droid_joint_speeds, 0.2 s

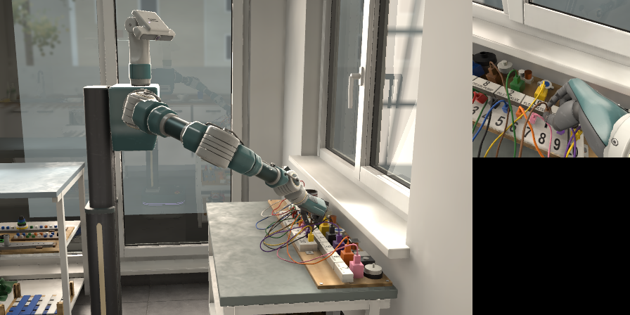R joints 73 50 -104 85 50 -20 73, 634 -162 879, 6 41 -91, 100 -3 6, 5, tips 16 31 124, 16 57 126, 6 45 62, -10 43 56, -22 42 51. Torso joints 767. Base. Camera 179 -1724 1434, 12 97 -20, 99 -12 1

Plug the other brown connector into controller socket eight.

[-0.01, 0.10, 0.01, 0.18, -0.19, -0.06, 0.17, 1.00, -0.005, -0.030, 0.015, -0.010, 0.030, 0.020, 0.000, 0.000, 0.000, 0.000, 0.000, 0.000, 0.000, 0.000, 0.000, -0.008, 0.000, 0.000, 0.00]
